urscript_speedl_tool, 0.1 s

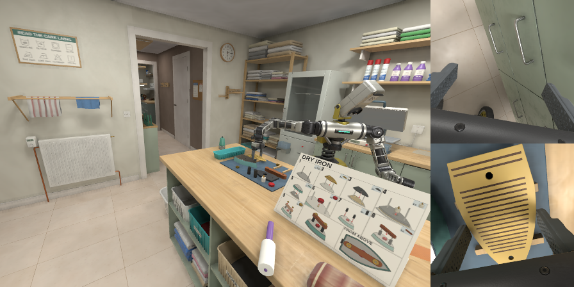R 354 505 1353, 0 100 0, 80 0 59, 85. L 1059 678 891, -35 91 -23, -93 -36 -2, 110. Base. Camera 1440, 1 29 96, 100 -4 0

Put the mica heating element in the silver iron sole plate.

speedl(in_tool([-0.034, -0.003, -0.186, 0.00, 0.00, -0.17]), a=5) # right
rq_move(95) # right
speedl(in_tool([0.000, 0.000, 0.000, 0.00, 0.00, 0.00]), a=5) # left
rq_move(0) # left
set_base([0.000, 0.000, 0.00])
